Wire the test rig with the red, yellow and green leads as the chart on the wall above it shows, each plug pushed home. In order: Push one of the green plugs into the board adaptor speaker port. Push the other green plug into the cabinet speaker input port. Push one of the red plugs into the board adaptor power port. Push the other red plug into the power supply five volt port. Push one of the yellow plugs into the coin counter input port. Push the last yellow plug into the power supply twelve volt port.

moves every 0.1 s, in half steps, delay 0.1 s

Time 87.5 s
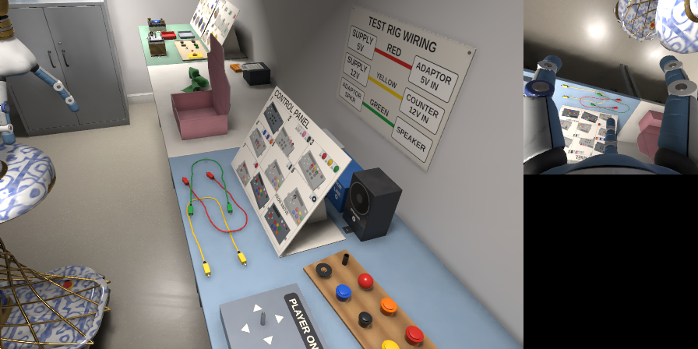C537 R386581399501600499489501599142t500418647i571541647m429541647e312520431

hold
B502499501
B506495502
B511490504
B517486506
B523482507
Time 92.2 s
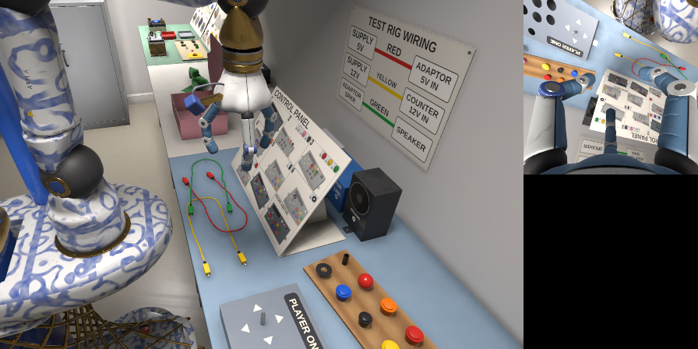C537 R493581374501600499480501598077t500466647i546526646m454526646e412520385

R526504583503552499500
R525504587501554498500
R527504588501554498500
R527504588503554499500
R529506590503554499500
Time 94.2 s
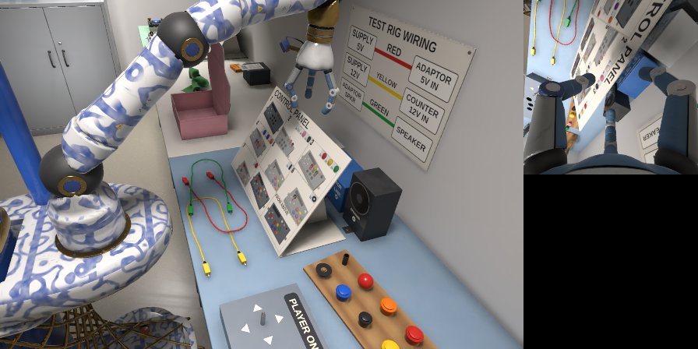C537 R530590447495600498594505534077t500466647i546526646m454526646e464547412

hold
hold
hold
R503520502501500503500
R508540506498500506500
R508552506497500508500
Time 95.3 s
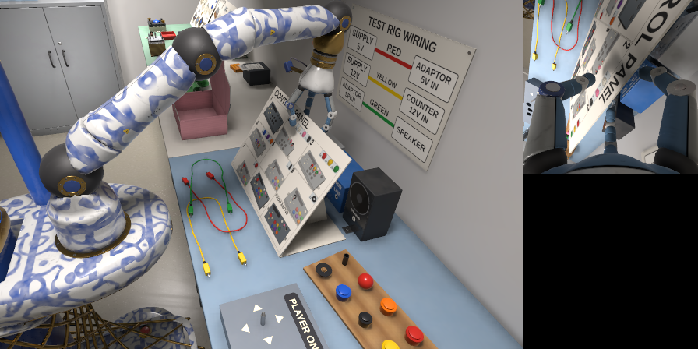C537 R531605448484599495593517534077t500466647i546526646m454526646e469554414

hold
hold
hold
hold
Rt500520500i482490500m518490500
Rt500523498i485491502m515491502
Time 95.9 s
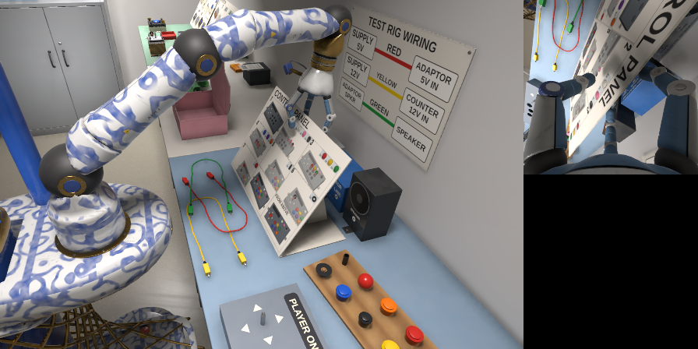C537 R530606448484598494592517534077t500466647i546526646m454526646e469554414

Rt500525495i485492502m515492502
Rt500521493i485491500m515491500
Rt500522491i484491499m516491499
Rt500524487
Rt500522487i486491497m514491497
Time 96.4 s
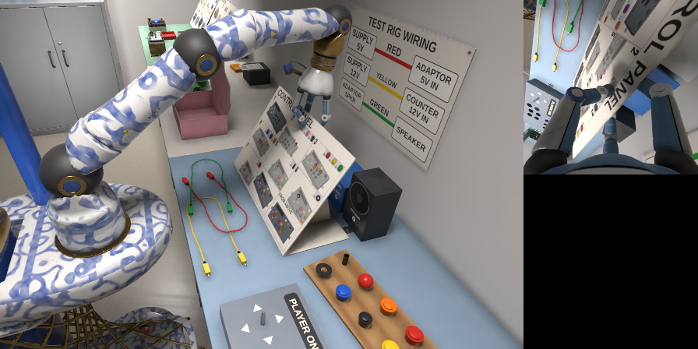C537 R530606448484598494592517534020t500499642i522514648m478514648e469554414

Rt500521487i484485494m516486494
R500502500500500500500t500519487i487484495m513485495
R500502500t500517486i492485496m508486496
Rt500517480i495485497m505486497
Rt500508492i497486498m503487498
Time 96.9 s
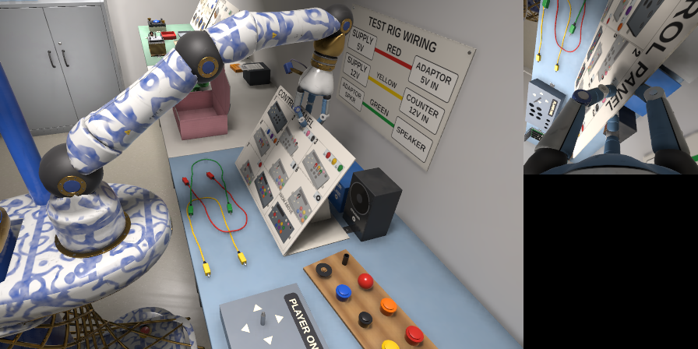C537 R530606448482598494592519534013t500502643i515515648m485515648e470555415

R500500500501500496500
R486492495504500491500
R471486490506500485500
R455478484506500480500
R452474482507500478500
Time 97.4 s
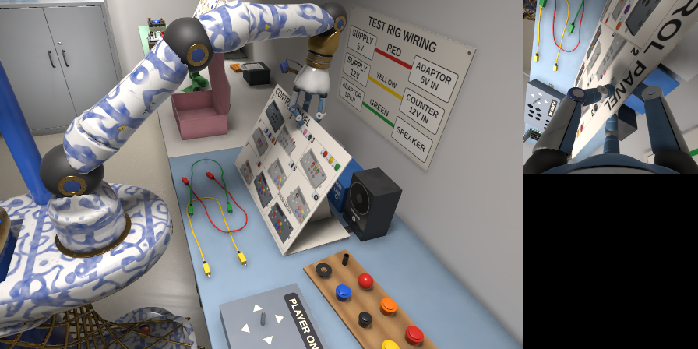C537 R527604447487599496593513534010t500499642i515512649m486512648e464547411

R452470482507500478500
R455464484508500481500
R463458487506500487500
R471452490503500492500t500507495
R477448491t500509493
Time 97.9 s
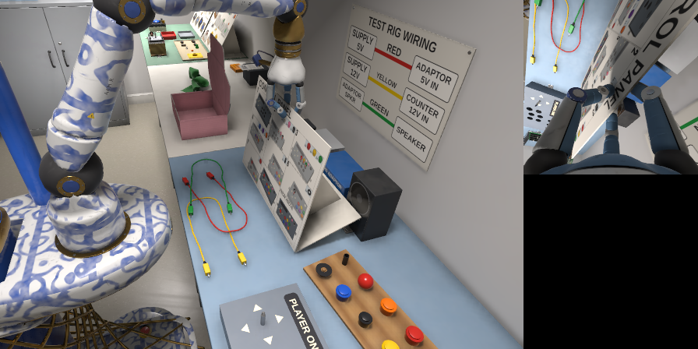C537 R515596443505600502594495534009t500499643i515511649m486511649e442529401

R478446493t500512492
R480450494500500500500t500515491
R483458493t500517490
R491474496t500519488
hold
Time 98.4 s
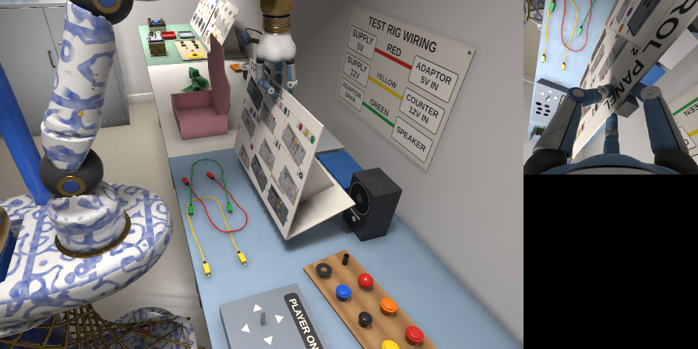C537 R509583441506600503594493534009t500499643i515511649m486511649e435526399

hold
hold
R498498499
hold
hold
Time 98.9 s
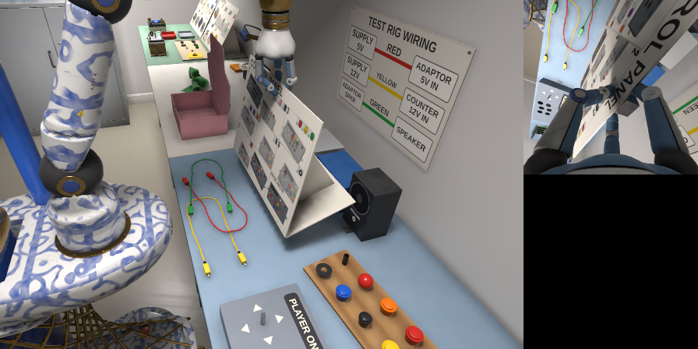C537 R509582441506600502594494534010t500500643i515513649m486513649e435526399

B500496500
B500486499
B500472499
B500463499
B501460499
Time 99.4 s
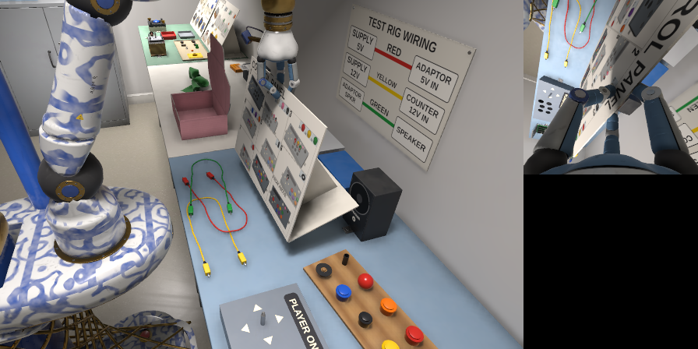C537 R511582435506600502594494534010t500500643i515513649m486513649e437526393

B501466499
B500478499
hold
hold
hold
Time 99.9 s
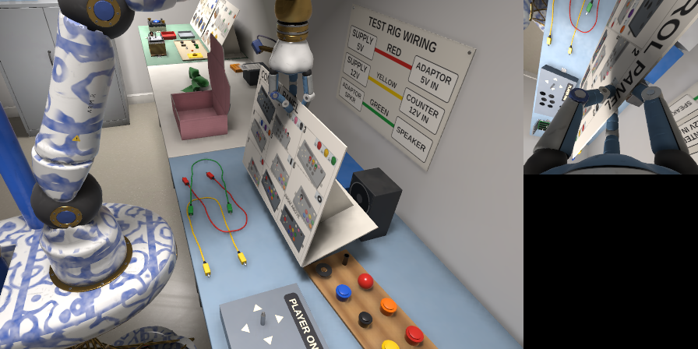C537 R516582419506600502594494533010t500500643i515513649m486513649e442526379

hold
hold
hold
R495488482500492500500
R490476462500484500500
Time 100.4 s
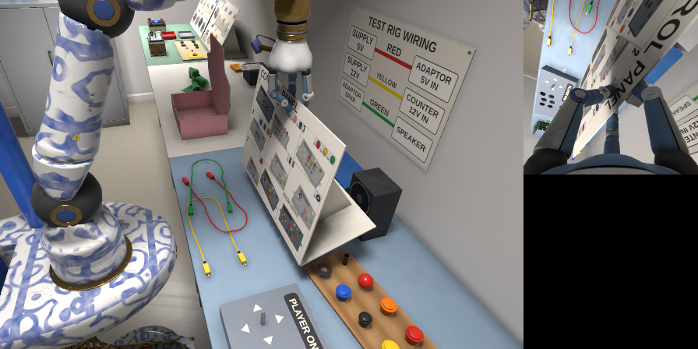C537 R516582420506600502594494533010t500500643i515513649m486513649e442526379

R482464442500476500500
R479458430500470500500
R482460420502466501500
R485466415502466501500
R489476413500466500500
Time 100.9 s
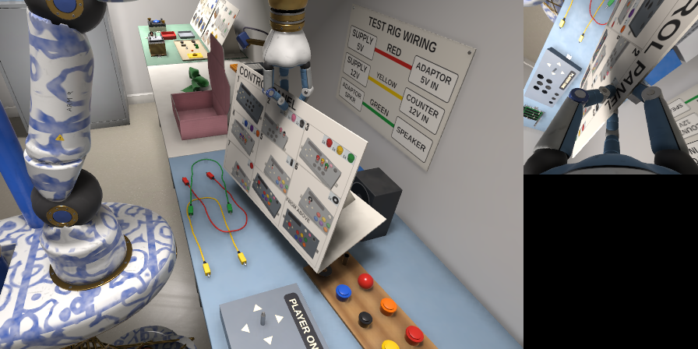C537 R512573404505600504583493555010t500501642i515513649m486513649e434522373

R491486410498466499500
R493492411500466500500
R496496410499466502500
R497496408498464499500
R497496408498464499500
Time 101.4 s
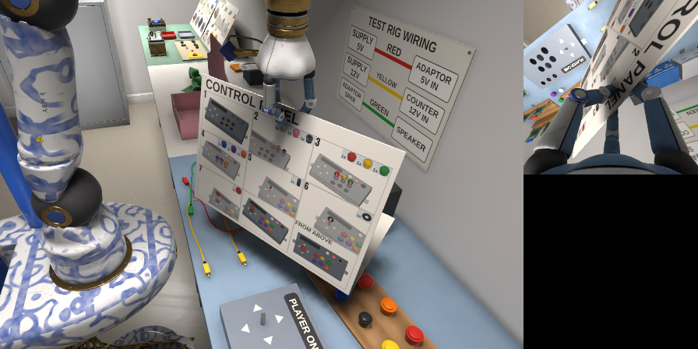C537 R509570379503600506561493579010t500501642i515513649m486513649e428521368

R495496407500466500500
R499498410500466500500
R500498408498466499500
R501498409497468501500
R505500407499468502500
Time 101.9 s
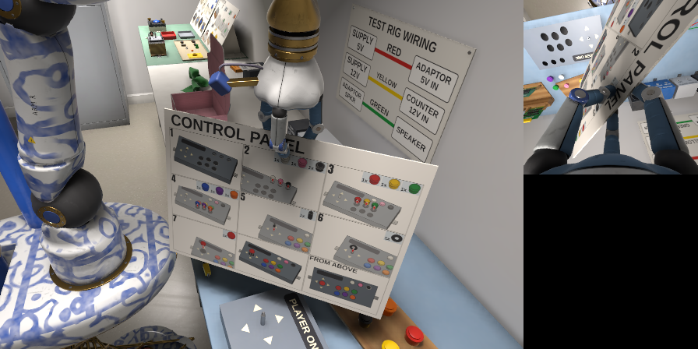C537 R509570354502600507532493594010t500501642i515513649m486513649e429521364

R511504406500468500500
R514506405498468499500
R515506406498470499500
R516506405498472499500
R517508403498472499500
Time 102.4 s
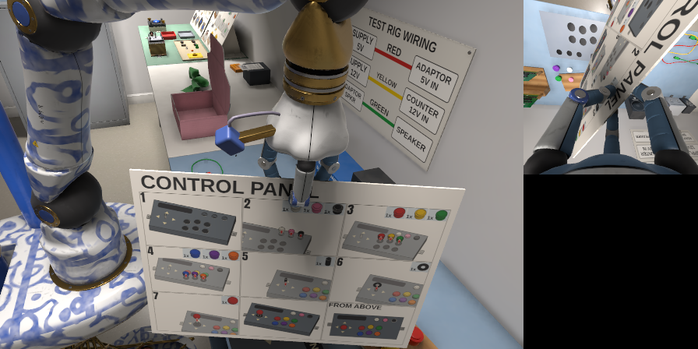C537 R511571328499600506502494600010t500501642i515513649m486513649e440525358

R519508404498472499500
R518512409498472499500
R517526415497474498500
R516536426497480498500
R513538446498486499500
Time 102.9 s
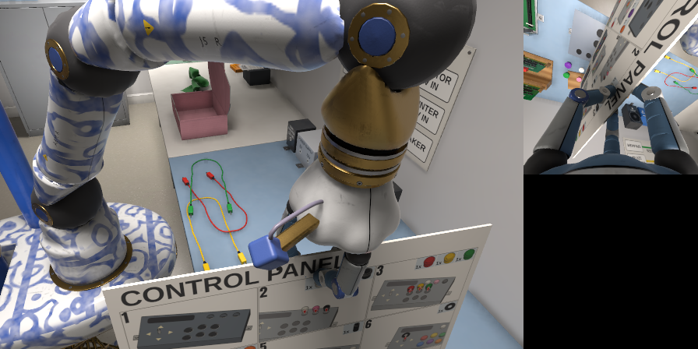C537 R516575302498600505476495597010t500501642i515513649m486513649e454533344

R509534462497490501500
R505518482
R501504496
hold
hold
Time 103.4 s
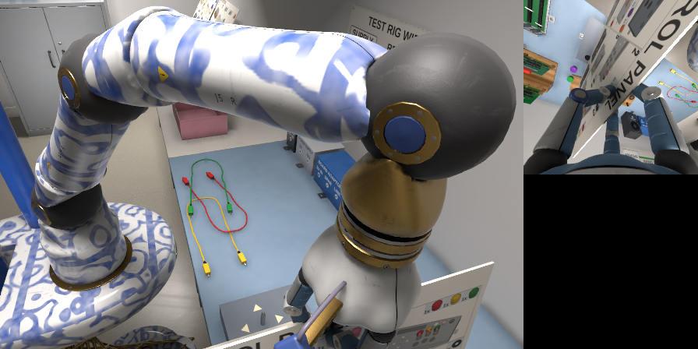C537 R518582292498600503469496595010t500501642i515513649m486513649e458537339

hold
hold
hold
hold
R499514504
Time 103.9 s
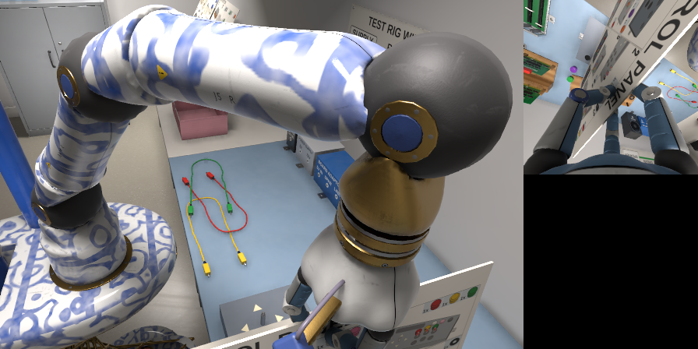C537 R518582293498600503469496595010t500501642i515513649m486513649e458537339

R498530511497500498500
R493526524491500496500
R487516537486500495500
R485510543483500493500
R484510545483500493500
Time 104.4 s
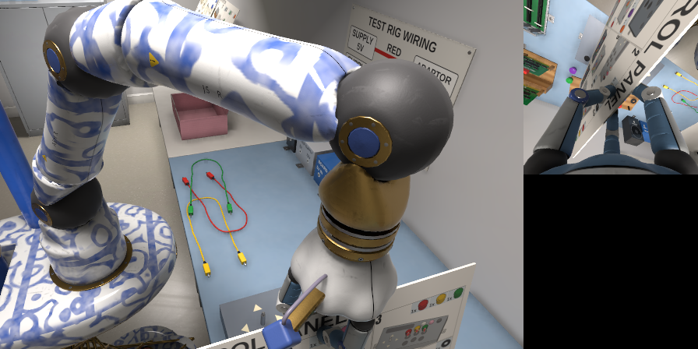C537 R517588297500600497468503595010t500501642i515513649m486513649e451531346

R484514545483500493500
R485514543482500495500
R487514540483500496500
R489512534486500495500
R494506520
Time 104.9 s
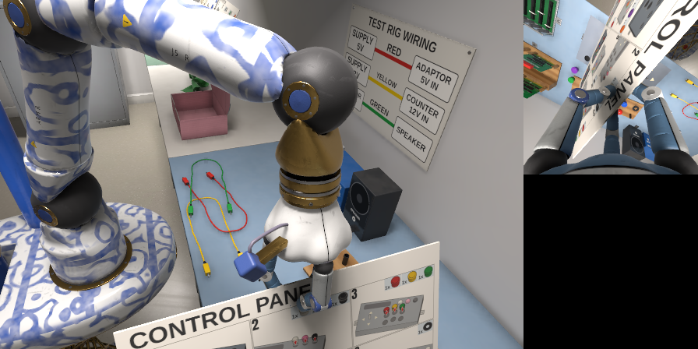C537 R513592309506598480469521593010t500501642i515513649m486513649e438524358

hold
R501498498500500500500
hold
hold
R500500500
R498502503
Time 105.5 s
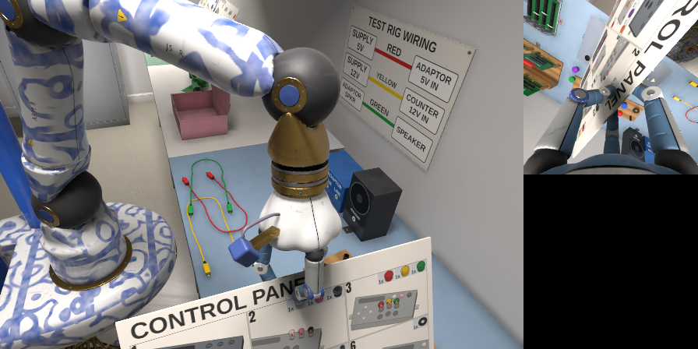C537 R512593311508597476469525592010t500501642i515513649m486513649e435523360

R498504506498500499500
R498504506496500499500
R497504505
R499504502
R500504500
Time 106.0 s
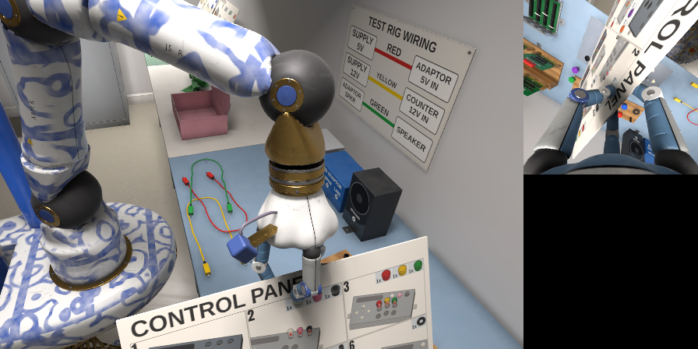C537 R512594312508596474470527591010t500501642i515513649m486513649e434522360

R500506500
hold
R500500500
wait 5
Rt500492503i507503500m494503500
Rt500481502i514508500m486508500
Rt500486498i513507499m487507499
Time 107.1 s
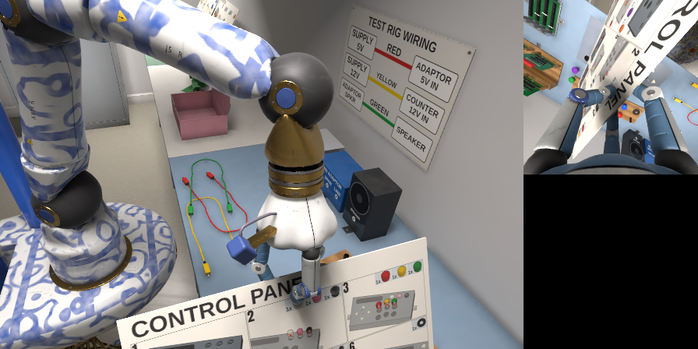C537 R512595312508596474470527591011t500500643i515513649m485514649e434522360

Rt500482500i514508499m485507499
Rt500485503i512505499m487505499
Rt500490504i508502499m492502499
Ri504499499m496499499
hold
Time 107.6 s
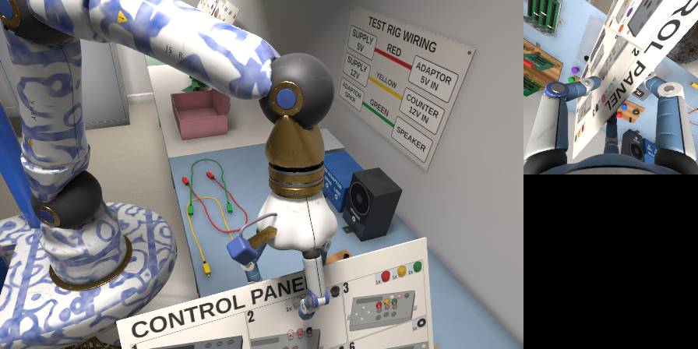C537 R512595312508596475469527591057t500474646i535523648m465523648e434522360

Ri500499499
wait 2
R495480511
R490460525500502500500
R487450540501508498500
R485450550506518499500
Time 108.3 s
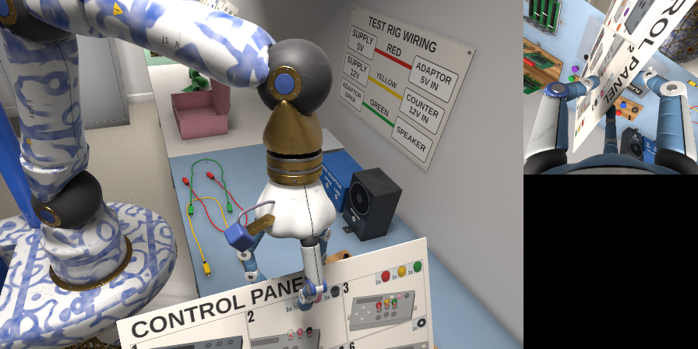C537 R511591315508596475470527592057t500473646i535521647m464521647e432522361

R481468560512534501500
R478488565514548500500
R478496568517552500500
R477498569517554500500
R477500569517554500500
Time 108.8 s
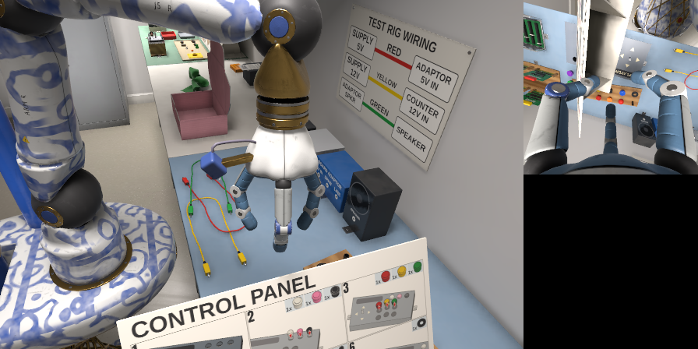C537 R506583331503598482503517598057t500473646i535521647m464521647e426521364

R477504566516554498500
R480512566513554495500
R481522564510554492500
R482532563506554492500
R483540564502554489500
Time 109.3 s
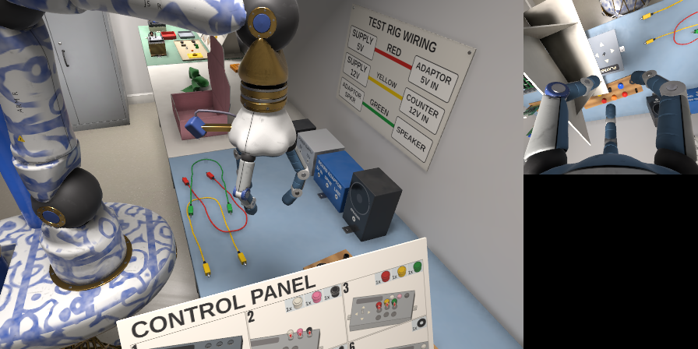C537 R500586350502600494552504585057t500473646i535521647m464521647e419520366

R485544562499554487500
R485546562496554488500
R486546563498554489500
R486546563499554487500
R485548562497556486500
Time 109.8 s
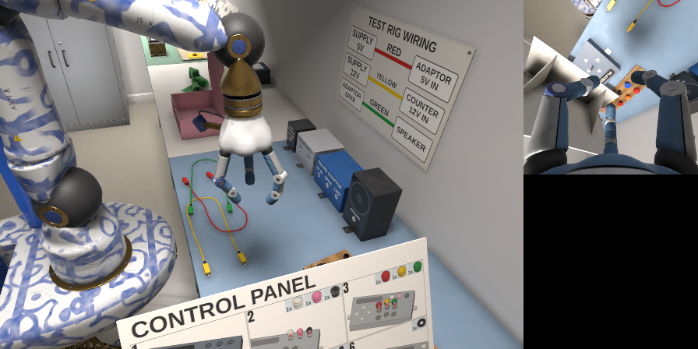C537 R496599368509599490588497548057t500473646i535521647m464521647e411520368

R485546562497554486500
R486546563497554486500
R486548563497554486500
R486548563499556487500
R485548562499556487500
